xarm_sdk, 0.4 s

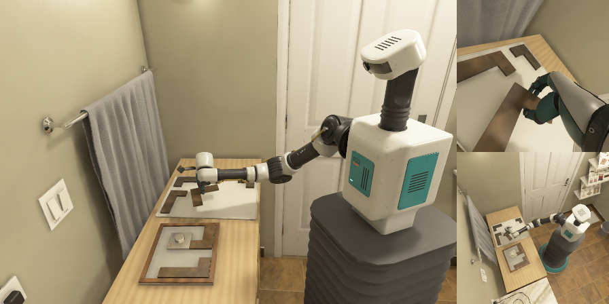R 411 -624 73, -1 0 -100, -8 -100 0, 37, tips 15 19 124, 24 71 125, 6 71 125, -10 41 57, -22 41 51. Base. Camera 608 564 861, -25 -86 -45, -95 30 -6
arm.set_servo_cartesian([410.6, -624.0, 72.8, -179.8, 0.5, -4.5])
arm.set_gripper_position(328)
arm.move_thumb(15.1, 19.0, 124.5)
arm.move_index(23.6, 71.2, 125.2)
arm.move_middle(5.9, 71.1, 125.2)
arm.move_ring(-10.0, 41.0, 56.6)
arm.move_little(-21.6, 40.9, 51.3)
base.move(0.0, 0.0, 0.0)

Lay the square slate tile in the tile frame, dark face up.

arm.set_servo_cartesian([487.5, -538.8, 73.6, -179.5, -0.5, 20.0])
arm.set_gripper_position(200)
arm.move_thumb(18.3, 57.6, 110.5)
arm.move_index(21.5, 51.3, 119.2)
arm.move_middle(5.0, 51.2, 117.0)
arm.move_ring(-10.0, 42.9, 55.8)
arm.move_little(-21.6, 41.8, 50.4)
base.move(-0.1, -0.2, 0.0)
